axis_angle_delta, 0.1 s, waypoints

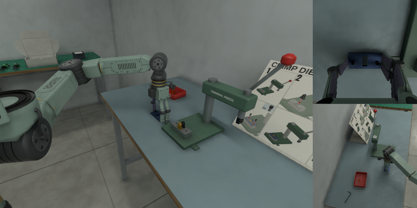R 717 -44 14, 0 0 -100, -31 -95 0, 84. Base. Camera 211 -467 416, 67 58 -47, 65 -76 -1

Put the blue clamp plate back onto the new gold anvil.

position: 0.0 0.1 0.6; rotation: -0.22 -0.76 -0.61 0.6; gripper: 7.5
base: 0.0 0.0 0.0
